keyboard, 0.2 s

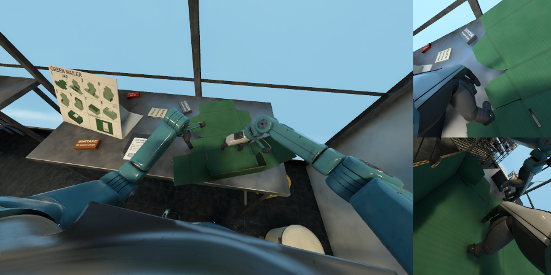R 123 579 366, 0 99 14, -100 0 3, 43, tips 16 8 124, 15 88 126, 6 44 72. L -85 559 385, 21 95 -23, 36 -29 -89, 29, tips 16 -17 107, 16 -77 108, 6 -43 74. Base. Head 11 53. Camera 597, 0 80 60, 100 0 0

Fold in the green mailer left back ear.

R> z5 L> d4 f19 k1 q2 x1
